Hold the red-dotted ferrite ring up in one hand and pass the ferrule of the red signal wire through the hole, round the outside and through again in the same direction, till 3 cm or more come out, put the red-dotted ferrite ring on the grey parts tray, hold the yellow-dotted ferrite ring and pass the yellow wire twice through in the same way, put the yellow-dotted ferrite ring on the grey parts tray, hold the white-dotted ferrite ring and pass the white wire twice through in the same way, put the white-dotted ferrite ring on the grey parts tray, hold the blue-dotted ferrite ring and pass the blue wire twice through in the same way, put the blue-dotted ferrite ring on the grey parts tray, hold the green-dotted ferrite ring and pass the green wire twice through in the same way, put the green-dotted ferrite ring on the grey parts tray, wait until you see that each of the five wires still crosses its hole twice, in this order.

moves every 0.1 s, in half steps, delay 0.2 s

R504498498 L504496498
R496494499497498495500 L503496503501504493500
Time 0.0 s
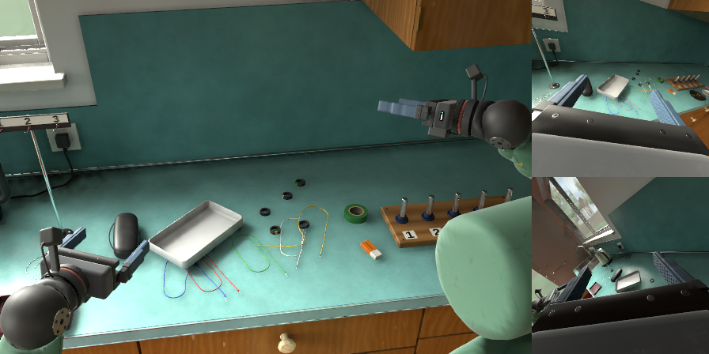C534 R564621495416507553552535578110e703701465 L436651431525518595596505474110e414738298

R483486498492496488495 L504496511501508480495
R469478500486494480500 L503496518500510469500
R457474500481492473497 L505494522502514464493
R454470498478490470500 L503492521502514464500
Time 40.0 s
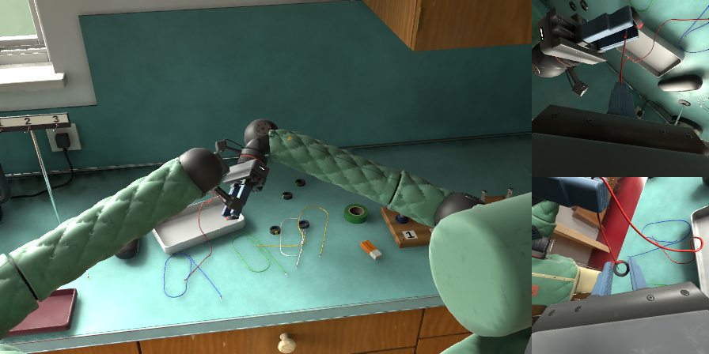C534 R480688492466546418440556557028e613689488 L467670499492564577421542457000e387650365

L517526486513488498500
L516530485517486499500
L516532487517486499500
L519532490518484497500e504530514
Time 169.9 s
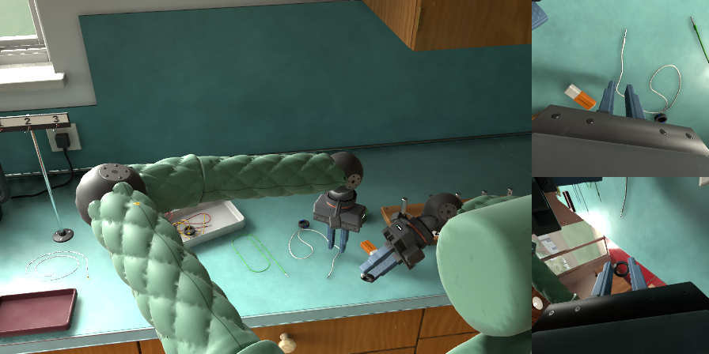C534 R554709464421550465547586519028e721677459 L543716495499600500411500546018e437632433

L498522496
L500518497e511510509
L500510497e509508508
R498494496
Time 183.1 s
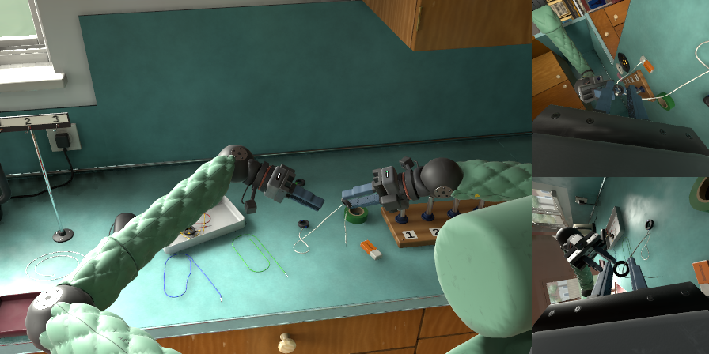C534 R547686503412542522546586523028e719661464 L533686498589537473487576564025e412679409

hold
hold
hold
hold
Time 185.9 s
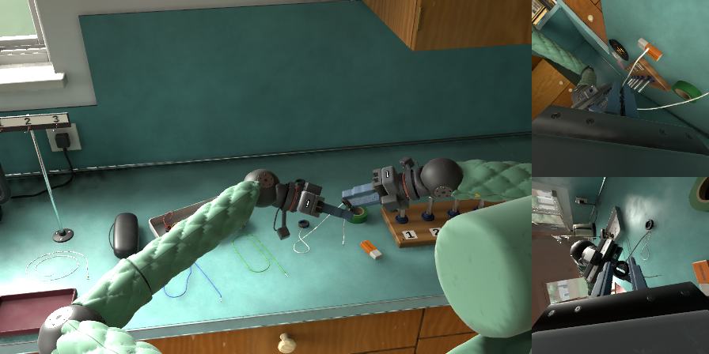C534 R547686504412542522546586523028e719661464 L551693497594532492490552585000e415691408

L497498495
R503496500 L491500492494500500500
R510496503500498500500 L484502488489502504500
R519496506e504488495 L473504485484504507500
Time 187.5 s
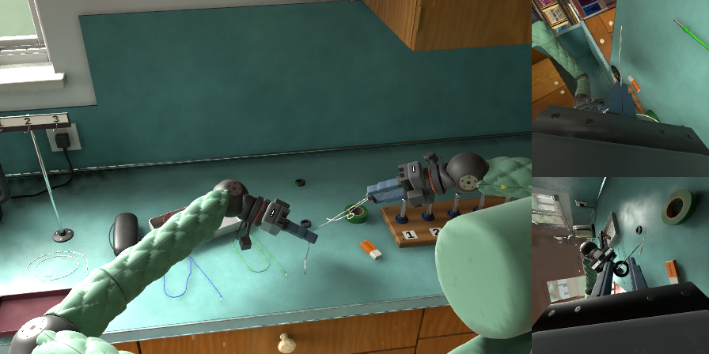C534 R563686507412542521546585524028e730659454 L529704488590536474488575565000e407687399

R493496431514498493500 L496482563504506493500e541506554
R486494427514498493500 L508456567507504495500e544492562
R479494432514498493500 L516434561507500498500e542476562
R470494437514498493500 L524414552505500504500e539458562
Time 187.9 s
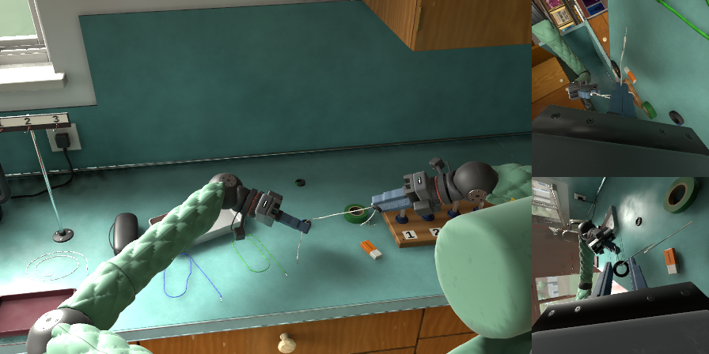C534 R563685497413544523549581531028e733657451 L526703498590532471494576565000e412689405

R465494449514498493500 L528406538504500511500e536444560
R460494463514498493500 L534402521503500515500e531434553
R460494476514498493500 L536404510500500518500e528430545
R461494485515500495500 L537412497499500520500e526428541
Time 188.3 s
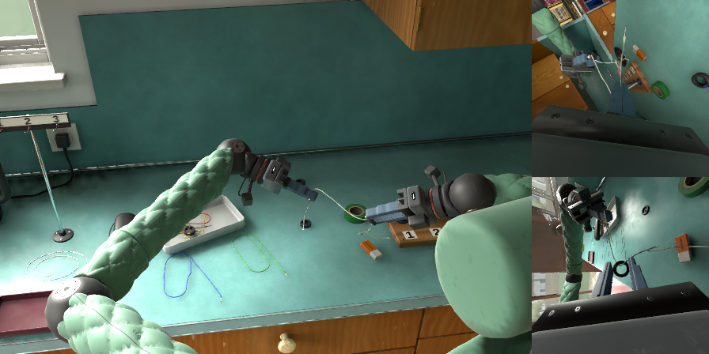C534 R557685484415546527553574540028e730659454 L532686510588537471492573568000e418681415

R461494490515500495500 L536422489499500520500e522432532
R461496496514498493500 L534432479500500521500e521432528
R463494503514498493500 L529442475500502521500
R469494505514500493500 L525454474502502520500
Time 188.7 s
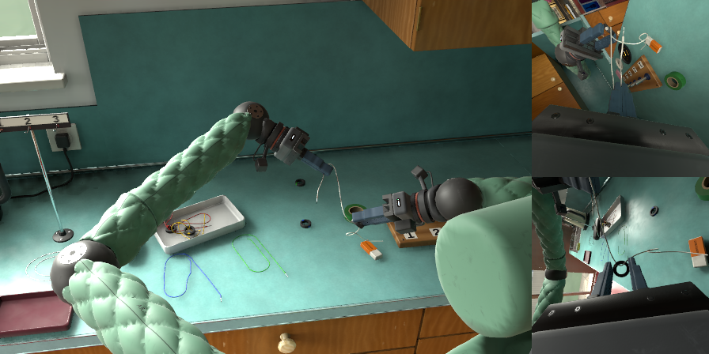C534 R549684482417546531556568548028e722660461 L540669509582549471482572567000e422665422

R471494507515500495500 L523460473503502518500
R474494506515498495500 L522472474507500516500
R476496506514498493500 L521480473510500513500
R484496500e479494516 L525488468511500512500e508476507
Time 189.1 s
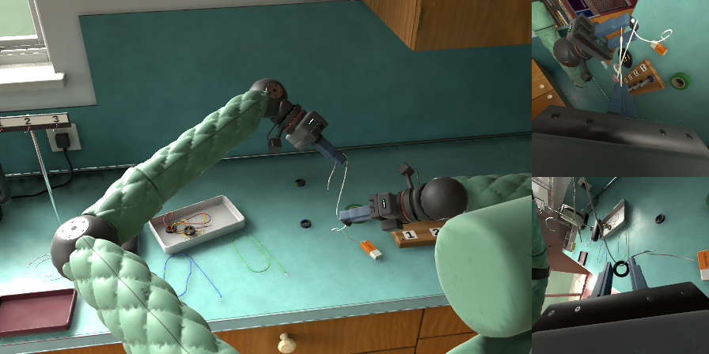C534 R543684484419547535558560555028e714660467 L545661505574560471472567569000e424653425

R491496495 L527492465513500509500e503474500
R498496493 L523498470521498503500e491494492
R498496493 L511504478528498495500e480520483
L499502486530498489500e474528475
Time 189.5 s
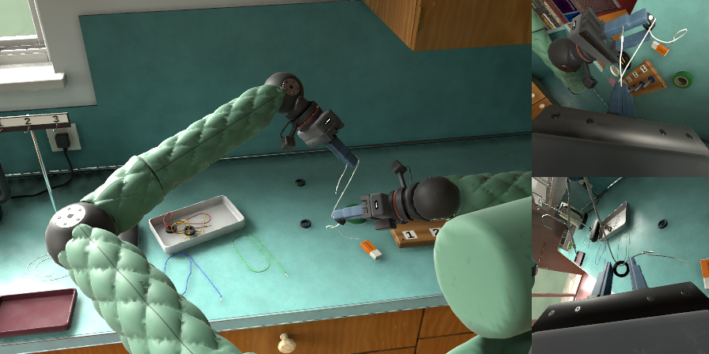C534 R541684485420547537559556558028e710660470 L550659499570568477468559574000e424646424

R495502493 L491510492529498488500e475536476
L491504495522498490500e480530480
L495498496515500492500
L500504494508500497500
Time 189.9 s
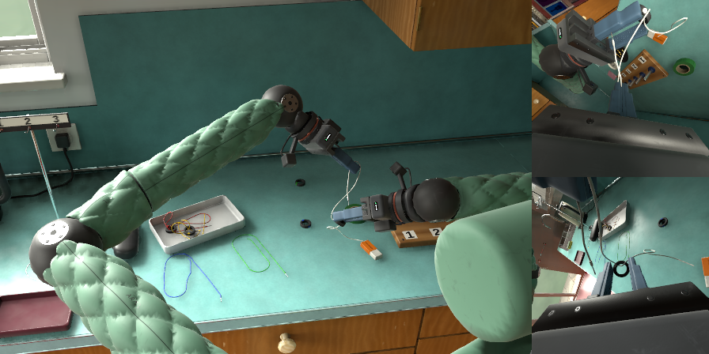C534 R540683484420547537559556558028e710660471 L550661497575566492470544584000e418650419

hold
hold
hold
hold
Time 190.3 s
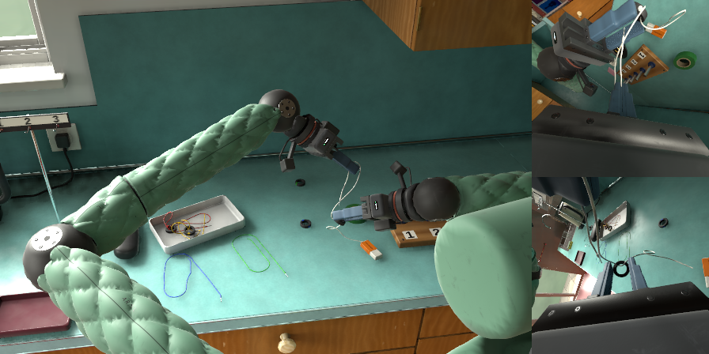C534 R540683484420547536559556558028e710660471 L550661497576565495471541586000e416651417

hold
hold
hold
hold
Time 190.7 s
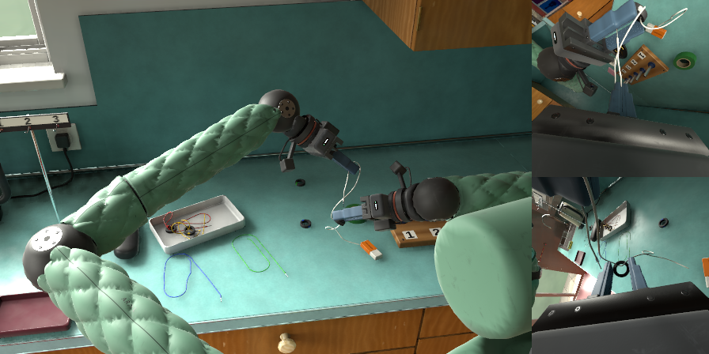C534 R540683484420547536559556558028e710660471 L550661496576565495471541586000e416651417

hold
hold
hold
hold
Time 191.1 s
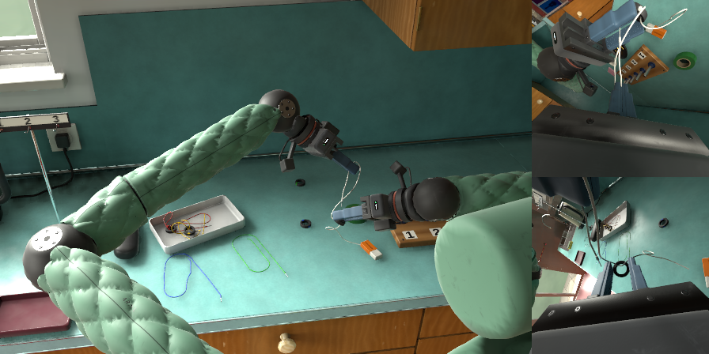C534 R540683484420547536559556558028e710660471 L550661496576565495471541586000e416651417

L491502508
L480508520
L469518536
L465526549
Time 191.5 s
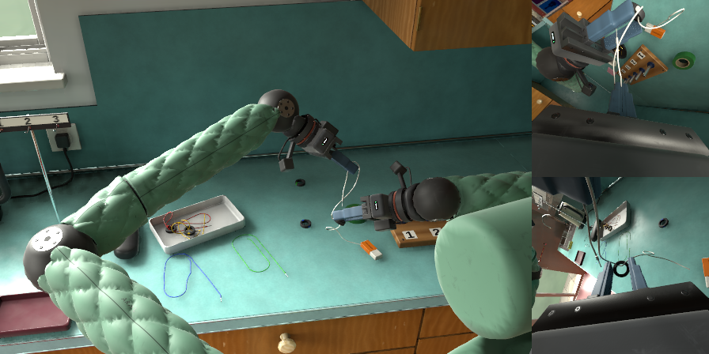C534 R540683484420547536559556558028e710660471 L550661497576565495471541586000e416651417

L479538553e522524524
L500548550
L520556544
L531550532
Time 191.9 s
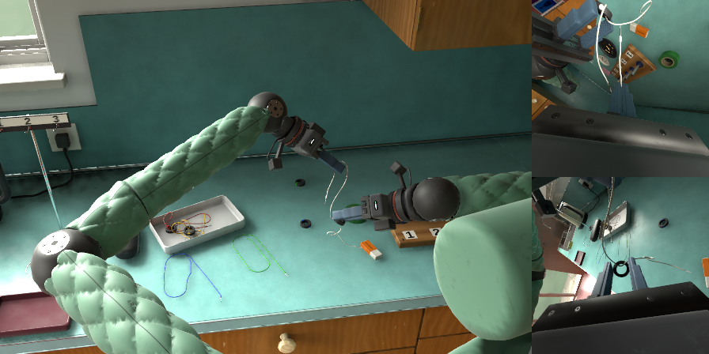C534 R540683484420547537559556558028e710660471 L544669508576565495471541586000e418655419

L525520508499502504500
L510484485499504507500
L495452469499504510500e505464504
L489442461498504509500e497460500
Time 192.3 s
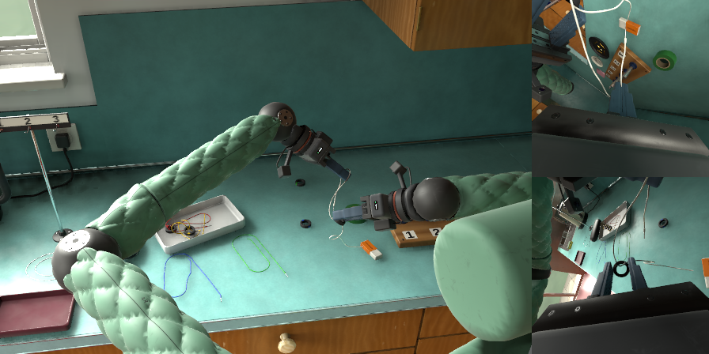C534 R540683484420547536559556558028e710660471 L549676513575566494471541586000e423660424

L493442459499504507500e500464500
L501460459498504506500e502482501
L514466462e505486504
L520478464501500498500e502498501
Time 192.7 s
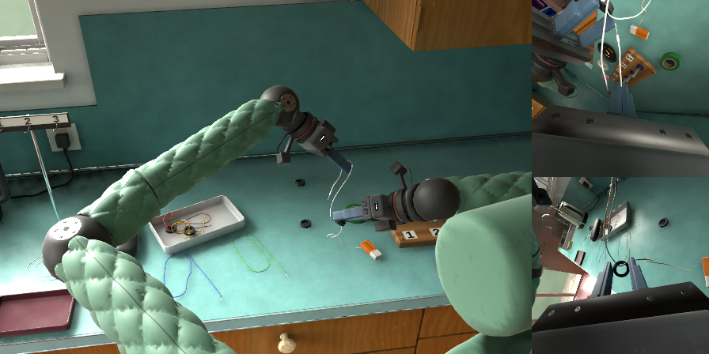C534 R540683484420547537559556558028e710659471 L548666506571570491471540587000e422651423

L515492471509498492500e491516489
L504500477516498487500e479530482
L497506485515498486500
L495500490512498489500
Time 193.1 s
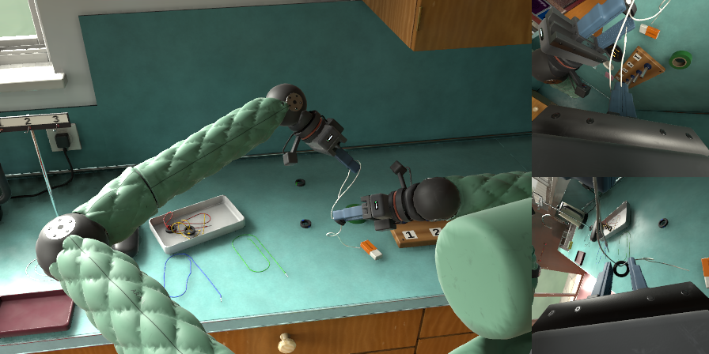C534 R541683484420547536559556558028e710660471 L552663500572569494472538588000e420649421

L498506493505498494500
L500498497503500497500
hold
hold
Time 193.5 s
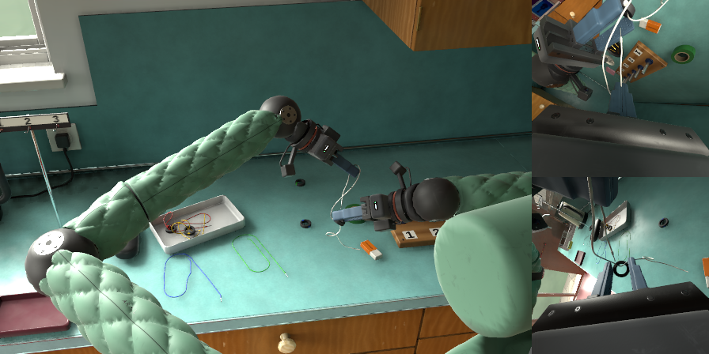C534 R540683484420547536559556558028e710659471 L551664498577564499473534590000e416654417

hold
hold
hold
hold
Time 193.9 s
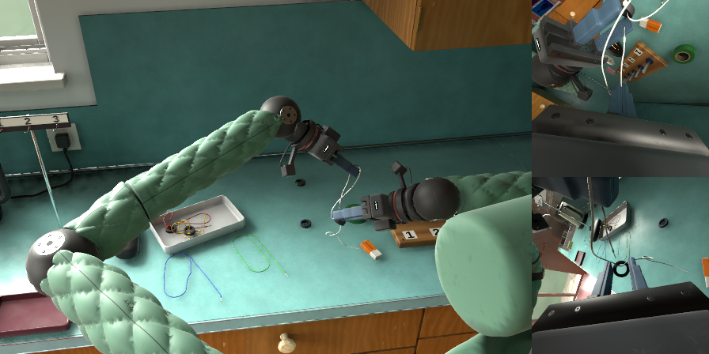C534 R540683484420547536559556558028e710659471 L551664499577564499473534590000e416654417

hold
hold
hold
hold
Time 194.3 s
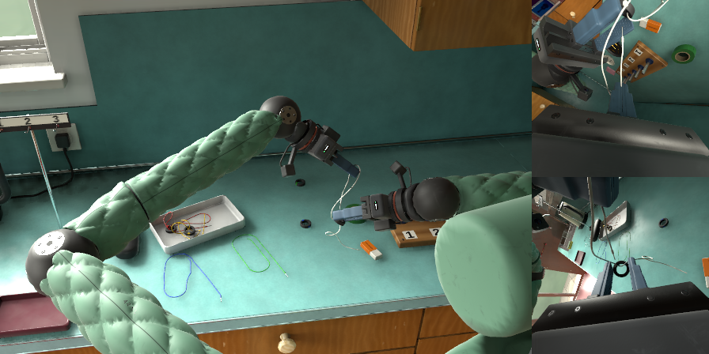C534 R540683484420547536559556558028e710659471 L551664499577564499473534590000e416654417

hold
hold
hold
L501506490
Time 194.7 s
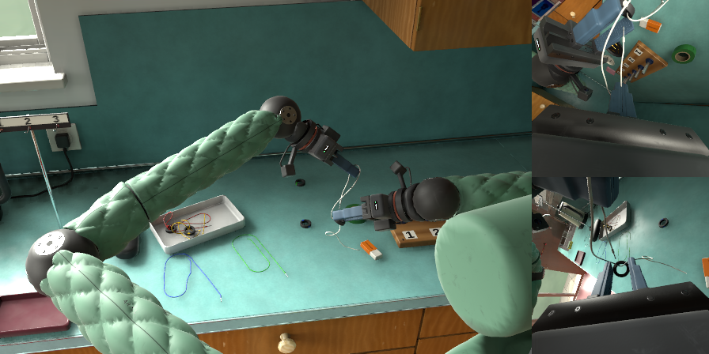C534 R540683484420547536559556558028e710659471 L551664499577564499473534590000e416654417

L502514483
L500520482
L497518482
L494518482501498498500
